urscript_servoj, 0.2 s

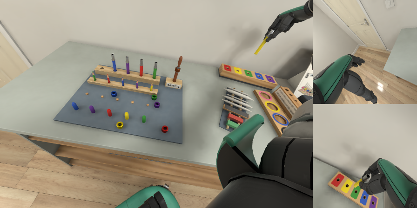R joints 136 80 -88 29 75 -77 -10, 390 -818 1037, 9 11 -99, 73 -68 -1, 2, tips 16 35 124, 16 58 126, 6 45 63, -10 43 56, -22 42 51. L joints 146 48 -76 81 83 -115 45, 485 287 1290, 0 0 -100, -95 -30 0, 96, tips 15 12 123, 21 -106 124, 4 -106 125, -13 -107 122, -28 -104 102. Torso joints 171. Base. Head -32 39. Camera 166 -46 1209, 50 -42 -76, -52 -84 12
servoj([2.3725, 1.3988, -1.5281, 0.4999, 1.3148, -1.3427, -0.1748]) # right
rq_move(251) # right
set_thumb([0.016, 0.035, 0.124]) # right
set_index([0.016, 0.058, 0.126]) # right
set_middle([0.006, 0.045, 0.063]) # right
set_ring([-0.010, 0.043, 0.056]) # right
set_little([-0.022, 0.042, 0.051]) # right
servoj([2.5464, 0.8385, -1.3291, 1.4180, 1.4421, -2.0155, 0.7778]) # left
rq_move(0) # left
set_thumb([0.015, 0.012, 0.123]) # left
set_index([0.021, -0.106, 0.124]) # left
set_middle([0.004, -0.106, 0.125]) # left
set_ring([-0.013, -0.107, 0.122]) # left
set_little([-0.028, -0.104, 0.102]) # left
set_torso([0.171])
set_base([0.000, 0.000, 0.0000])
set_head([-0.5658, 0.6825])

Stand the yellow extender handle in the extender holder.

servoj([2.2733, 1.4878, -1.5453, 0.6241, 1.3457, -1.2662, -0.0600]) # right
rq_move(255) # right
set_thumb([0.017, 0.045, 0.121]) # right
set_index([0.018, 0.048, 0.122]) # right
set_ring([-0.011, 0.042, 0.056]) # right
set_little([-0.021, 0.041, 0.051]) # right
servoj([2.5460, 0.8400, -1.3292, 1.4180, 1.4419, -2.0152, 0.7764]) # left
set_base([0.000, 0.000, -0.0001])
set_head([-0.5659, 0.6811])
